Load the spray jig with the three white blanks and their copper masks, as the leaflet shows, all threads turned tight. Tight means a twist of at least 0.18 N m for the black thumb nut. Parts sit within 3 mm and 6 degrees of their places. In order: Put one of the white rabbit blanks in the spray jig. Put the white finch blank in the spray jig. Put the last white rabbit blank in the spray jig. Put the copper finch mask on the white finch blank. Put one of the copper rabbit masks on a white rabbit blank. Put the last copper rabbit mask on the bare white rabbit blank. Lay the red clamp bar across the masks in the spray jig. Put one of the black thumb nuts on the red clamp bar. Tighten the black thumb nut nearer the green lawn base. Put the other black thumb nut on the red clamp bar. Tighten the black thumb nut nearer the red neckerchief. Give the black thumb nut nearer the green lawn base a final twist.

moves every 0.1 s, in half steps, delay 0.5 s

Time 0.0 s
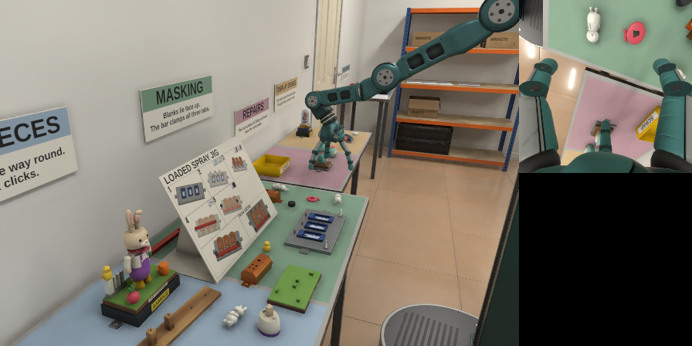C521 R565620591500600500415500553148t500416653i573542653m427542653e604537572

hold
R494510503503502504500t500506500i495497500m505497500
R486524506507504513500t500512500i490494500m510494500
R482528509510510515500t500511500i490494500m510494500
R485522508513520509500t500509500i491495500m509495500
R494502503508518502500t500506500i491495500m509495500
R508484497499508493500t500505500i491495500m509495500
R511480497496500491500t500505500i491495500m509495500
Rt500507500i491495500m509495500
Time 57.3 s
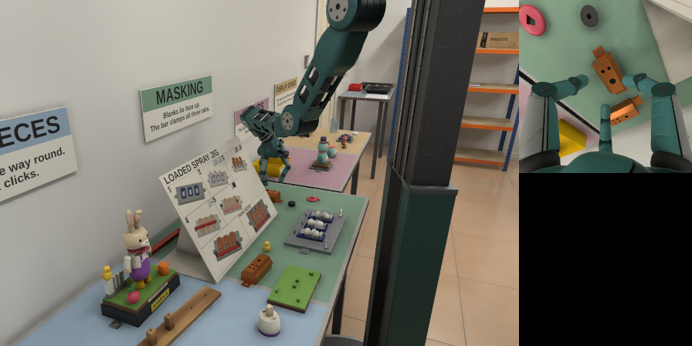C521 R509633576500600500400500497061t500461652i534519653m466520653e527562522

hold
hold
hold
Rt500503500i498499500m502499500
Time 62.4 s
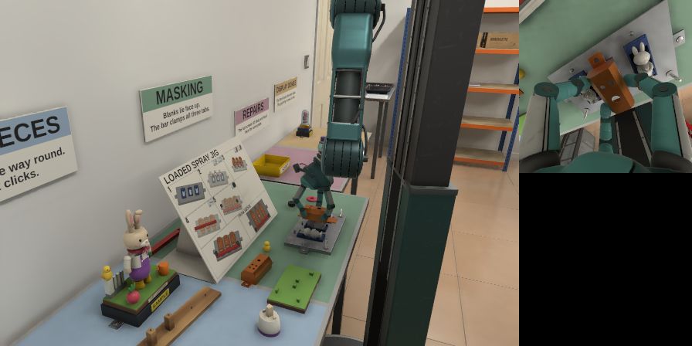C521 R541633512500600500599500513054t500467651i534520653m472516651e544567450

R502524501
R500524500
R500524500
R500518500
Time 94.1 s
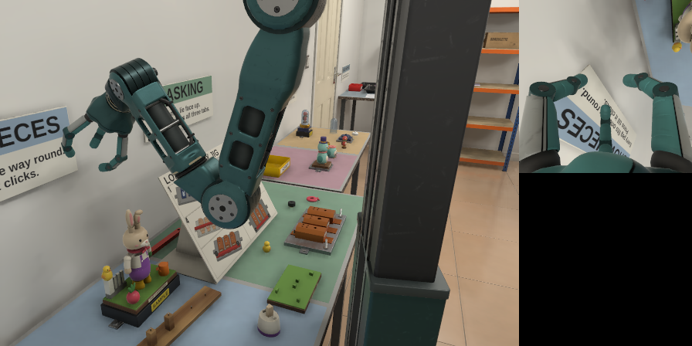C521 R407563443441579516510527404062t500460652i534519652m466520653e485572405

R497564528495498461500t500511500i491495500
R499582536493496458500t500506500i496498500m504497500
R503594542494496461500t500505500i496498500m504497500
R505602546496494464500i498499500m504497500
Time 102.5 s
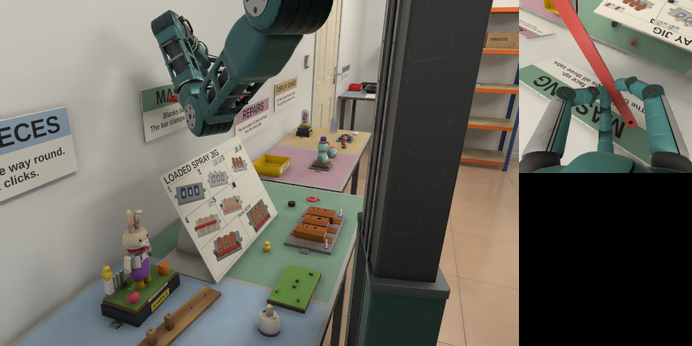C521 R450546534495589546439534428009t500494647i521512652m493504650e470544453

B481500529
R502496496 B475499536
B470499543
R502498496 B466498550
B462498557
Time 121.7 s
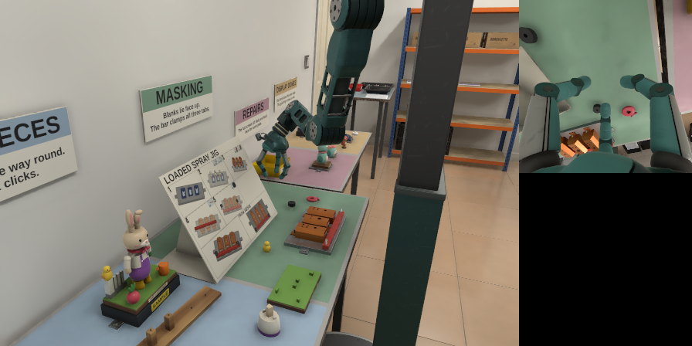C521 R506627581498600501596502528052t500466652i530517652m470517652e545569523

R439522470504492502500
R461520475508494502500
R483512484508496502500
hold
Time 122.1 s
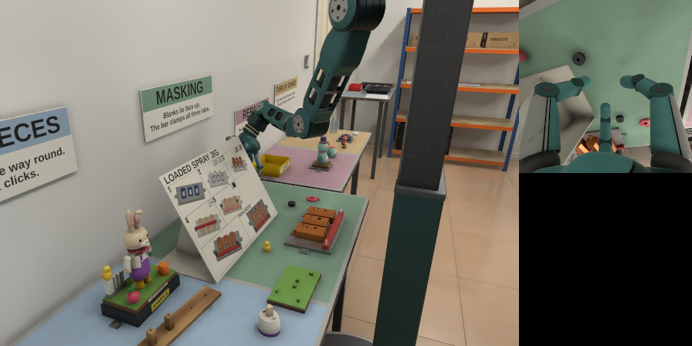C521 R482628575501600496593501536052t500466652i530517652m470517652e533565528

hold
hold
R499500502
hold
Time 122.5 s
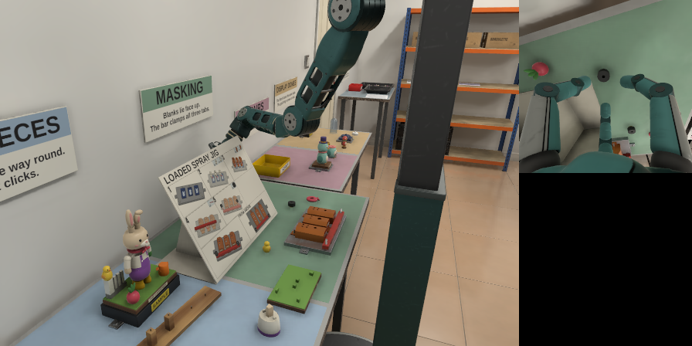C521 R472632570500600500592500540052t500466652i530517652m470517652e529564527

R498510499t500504500i496498500m504498500
R499526497
R499540497t500504500i496498500m504498500
R498546499t500499500i499500500m501500500
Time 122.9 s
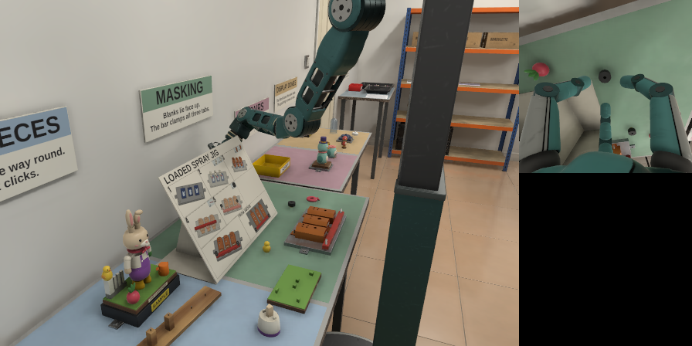C521 R472632571500600500591500540052t500466652i530517652m470517652e529564527

R500546500t500505499i493496498m507496498
R500542500t500501500i498499500m502499500
R500528500t500504499i494496498m506496498
R500512500t500511496i485492494m515492494
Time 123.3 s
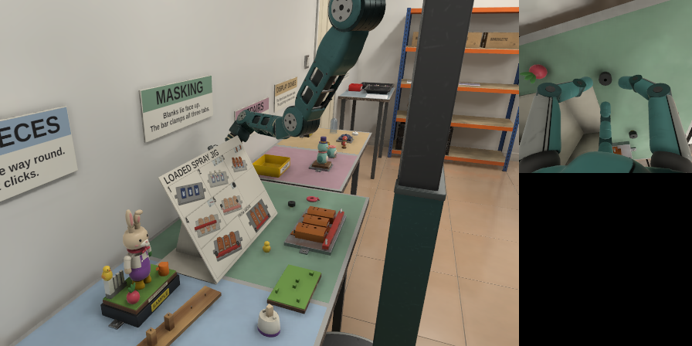C521 R472637570500600500591500540044t500470652i526515652m474515652e528564527

R500502500t500500501i499500500m501500500
Ri506503503m494503503
Rt500495503i509505504m491505504
Rt500498501i505503502m495503502
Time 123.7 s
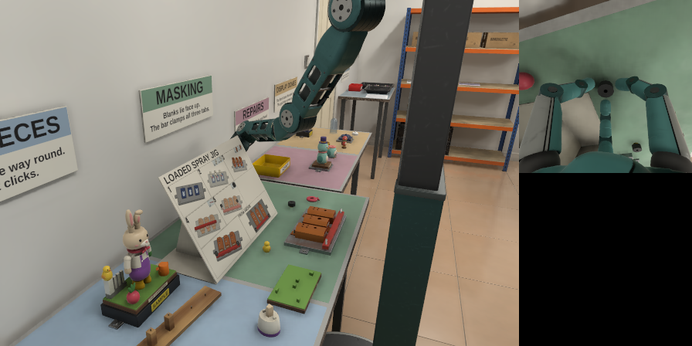C521 R472645570500600500591500540036t500472652i522513652m478513651e526562530

Rt500505500i495497500m505497500
Rt500512500i489494500m511494500
Rt500513500i489493500m511493500
Rt500503499i496498498m504498498
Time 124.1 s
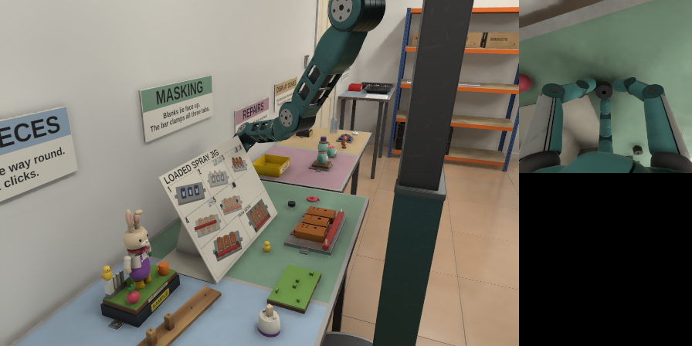C521 R472646570500600500591500540036t500473653i522513652m477513652e526562530

Rt500504496i493496495m507496495
Rt500508495i489494493m511494493
hold
hold
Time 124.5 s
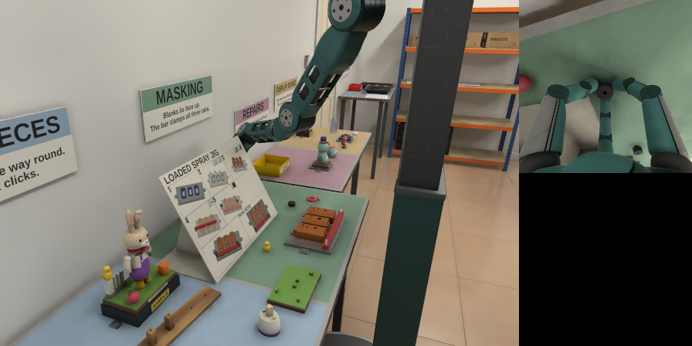C521 R472646570500600500591500540023t500481654i517510654m483510654e526562530

R500478500
R499454502
R505432507500496500500
R513422518501486498500
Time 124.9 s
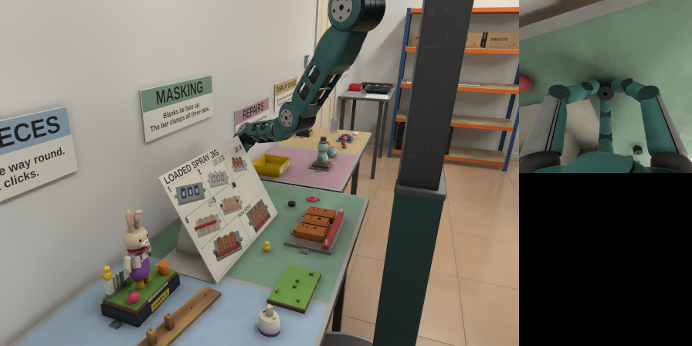C521 R472646570500600500591500540021t500481652i516509652m483510652e526562530

R535434550501464498500
R557456577504440500500
R567472583509426505500
R568480572512418507500
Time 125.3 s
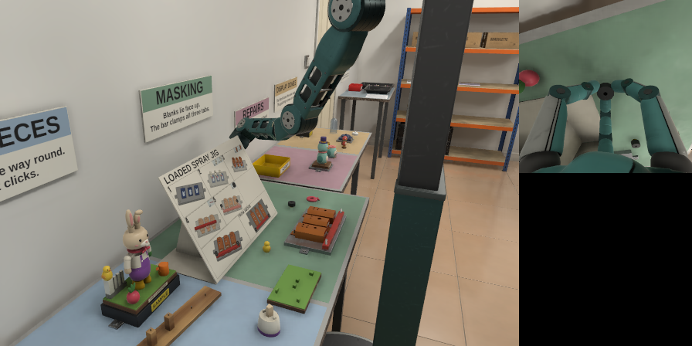C521 R472637571500600500591500541021t500481652i516509652m483510652e528563528

R564492550522416505500
R557502533531418501500
R550510513539420494500
R543508504547424488500
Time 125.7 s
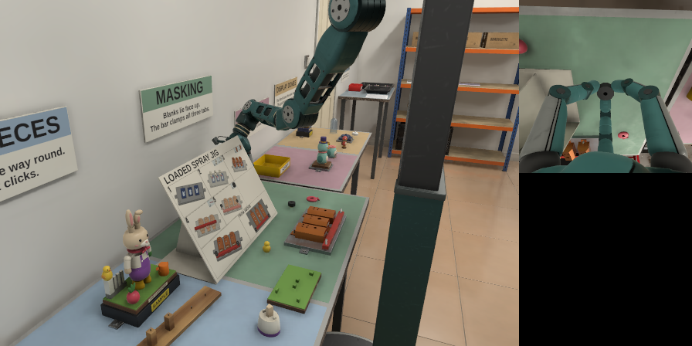C521 R482626584498600504569498573021t500481652i516509652m483510652e529558538

R540504496547424484500
R542494493544424480500
R549484489540424476500
R554476483533422472500
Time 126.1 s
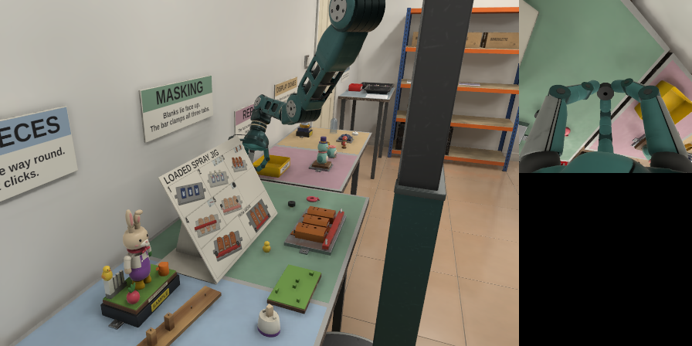C521 R495626593489597522516480597021t500481652i516509652m483510652e533559539

R559470479524420467500
R560468475517422464500
R565464471511422458500
R565460466505424455500
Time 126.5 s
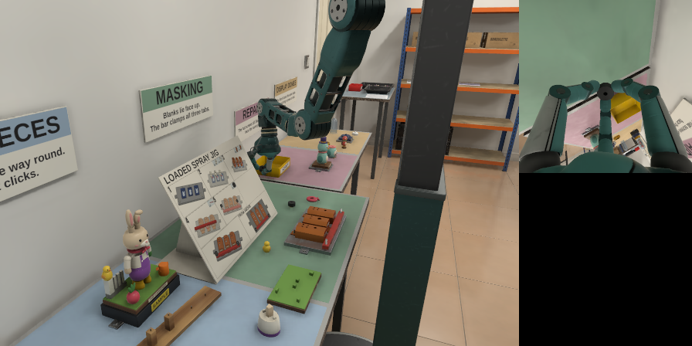C521 R504625592483588544460453579021t500481652i516509652m483510652e539568523

R564450464503426452500
R562440460505428448500
R561430457507428445500
R561426457508430446500
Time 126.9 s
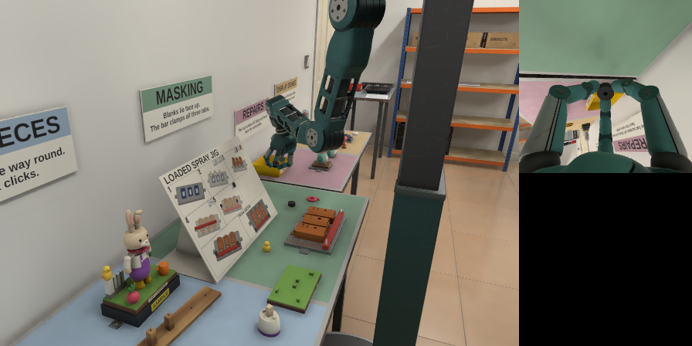C521 R517618587479587545414461534021t500481652i516509652m483510652e546573510

R554430461511436449500
R548440464511444454500
R536456474509456462500
R524470484507470474500
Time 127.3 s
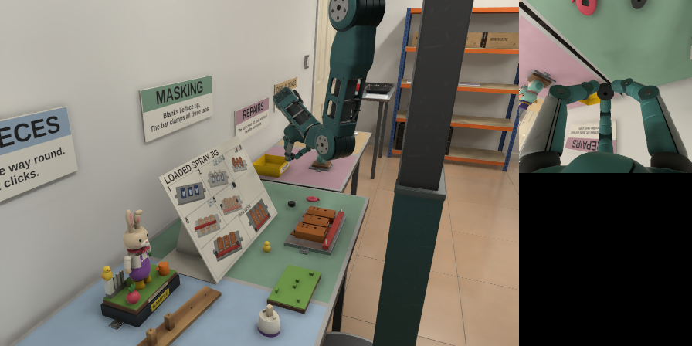C521 R531605578490592539402497483021t500481652i516509652m483510652e552574500

R511486492505484487500
hold
hold
hold
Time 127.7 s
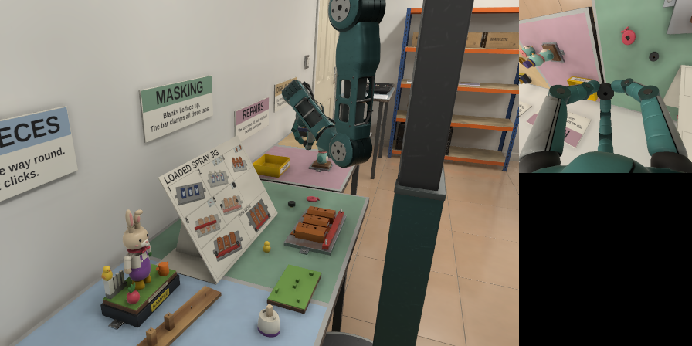C521 R542592571504590544421530446021t500481652i516509652m483510652e560574488

R500500500
B499500503
B498500510
B495500521
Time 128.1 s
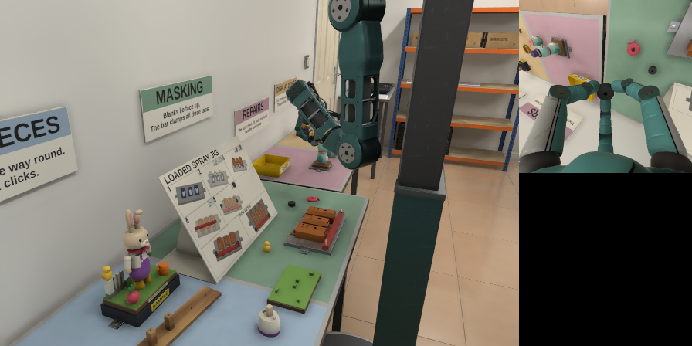C521 R544590570506589546427535442021t500481652i516509652m483510652e562574485

B492500532
R501500498500498500500 B489500542
B487499552
R501500498 B485499561
B484499567
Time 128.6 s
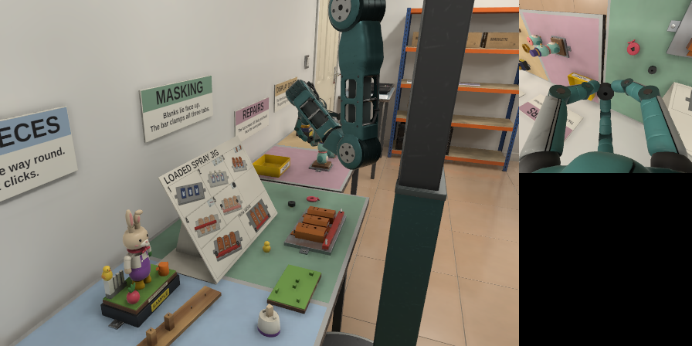C521 R543590569505589546428535440021t500481652i516509652m483510652e563574484

B483499571
B481499575
B480499578
B480498580
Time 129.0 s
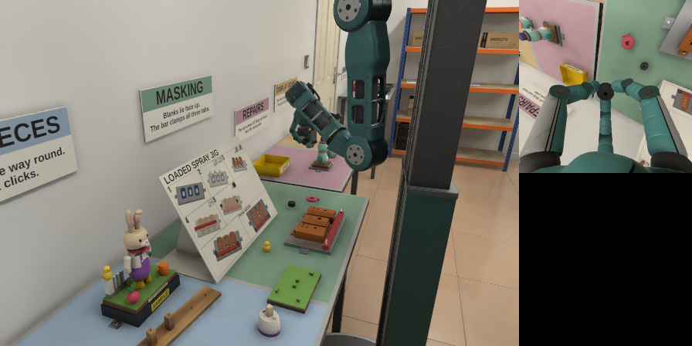C521 R536590563499589546437535430021t500481652i516509652m483510652e569574481

B481498581
B481498578
R498500499 B482498573
B483499567
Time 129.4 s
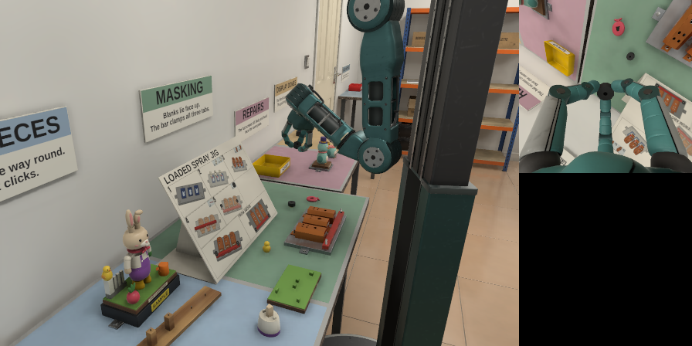C521 R528590551489589545454535419021t500481652i516509652m483510652e578574477

B485499560
R499500502 B487499554
B489499547
B492499536
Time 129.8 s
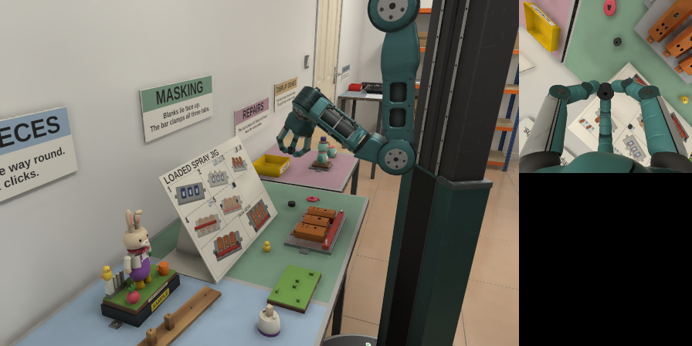C521 R523590536478589541474535410021t500481652i516509652m483510652e588574476

B494499525
R499500502 B497499514
B497499507
B490499508
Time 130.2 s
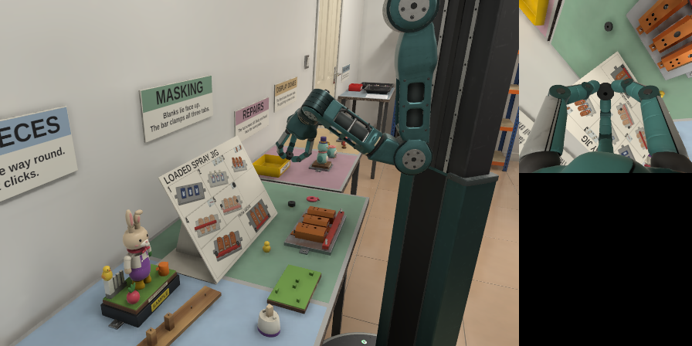C521 R521590524471589537490535407021t500481652i516509652m483510652e595574477

B477499516
B463499523
B453499528
B444498534
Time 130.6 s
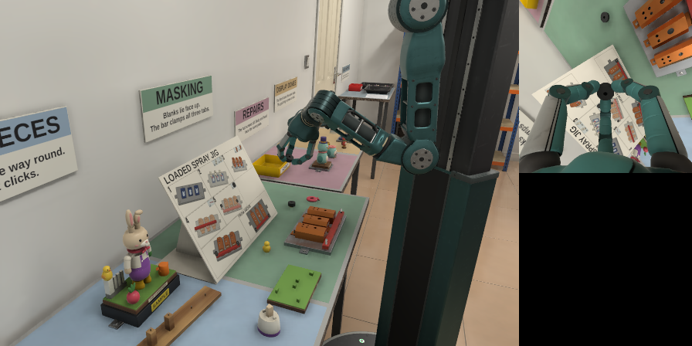C521 R521590520469589535496535406021t500481652i516509652m483510652e597574477

R505498503 B439498540
B436498542
B436498543
B439498542
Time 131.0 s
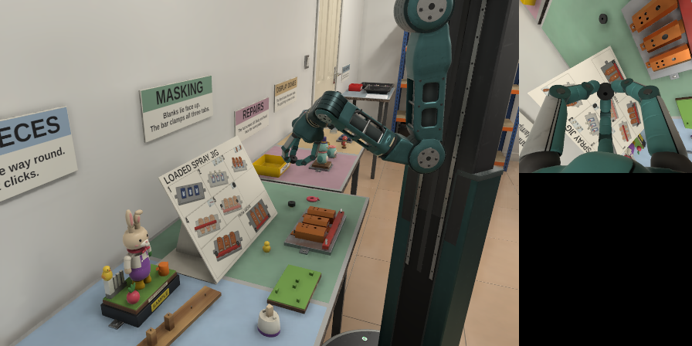C521 R528591520468589533502536407021t500481652i516509652m483510652e610574484

B445498538
B453498532
B464499525
B476499516
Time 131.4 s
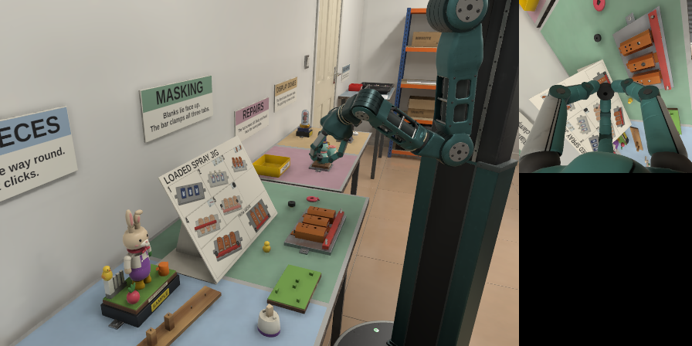C521 R548590524464589529513535407021t500481652i516509652m483510652e634574498

R493502496 B489499507
hold
hold
hold
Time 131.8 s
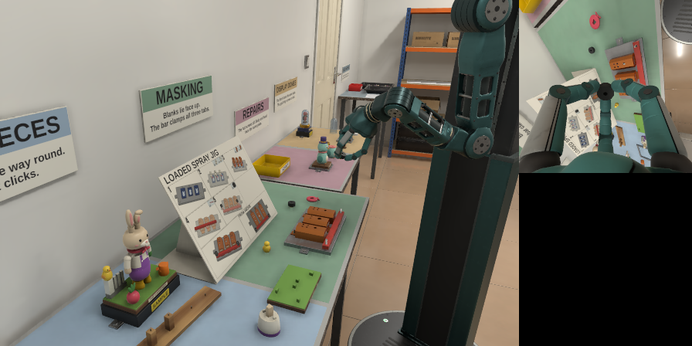C521 R565590529460589524524535409021t500481652i516509652m483510652e651574511

hold
hold
hold
hold
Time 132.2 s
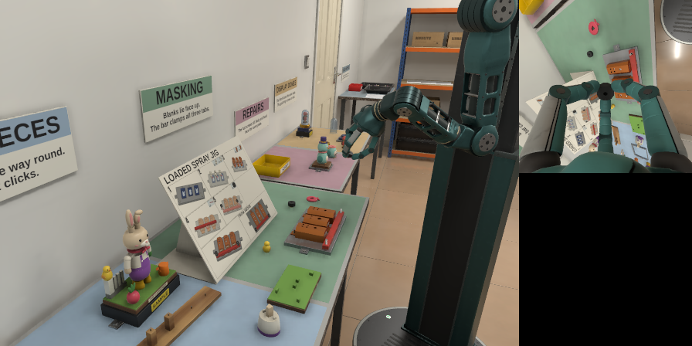C521 R568590530460589524525535410021t500481652i516509652m483510652e653574513

hold
R488516489503496490500 B500500500
R477532479506490480500
R465548463506480471500
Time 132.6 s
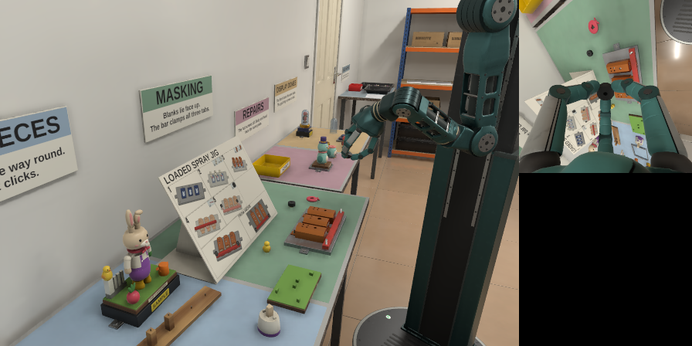C521 R568590530460589523525535410021t500481652i516509652m483510652e653574513

R458562451503470463500
R454572437498456461500
R454574428493444462500
R462572421489432469500
